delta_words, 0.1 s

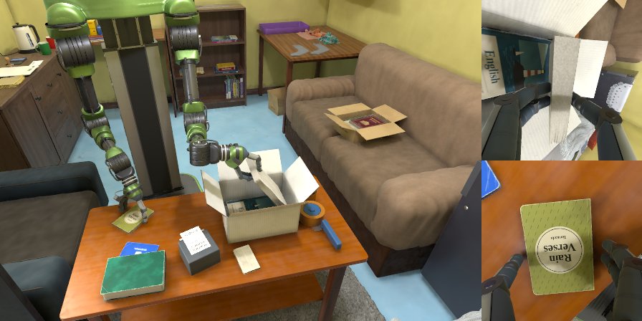R -481 933 934, -13 98 -16, -85 -2 52, 120, tips 0 -69 145, 12 68 146, -12 68 147. L 48 697 916, 68 72 14, 71 -69 14, 18, tips 0 13 144, 12 -22 145, -12 -22 145. Base. Camera 956, -1 58 82, 100 2 0

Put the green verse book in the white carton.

R left 1 down 6 near 1 tipaway 0 close 23t500512500i500488500m500488500 L right 11 down 38 away 3 tipleft 1 close 15t500475486i500519494m500518494 B500500500
